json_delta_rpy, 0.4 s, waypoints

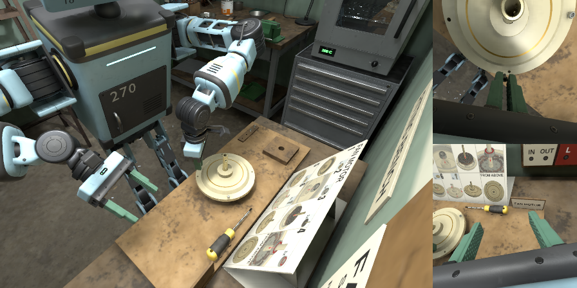R 478 -244 230, 75 32 -58, 40 -92 1, 73. L 411 -15 115, 0 0 -100, 55 -83 0, 8. Base. Camera 807 -335 694, -50 51 -69, 73 69 -2

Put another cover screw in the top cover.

{"right": {"position": {"x": -0.1, "y": 0.3, "z": 0.2}}, "left": {"position": {"x": 1.3, "y": -10.9, "z": -13.9}, "rotation": {"roll": -0.1, "pitch": -0.4, "yaw": 0.5}, "grip": 0.00}}
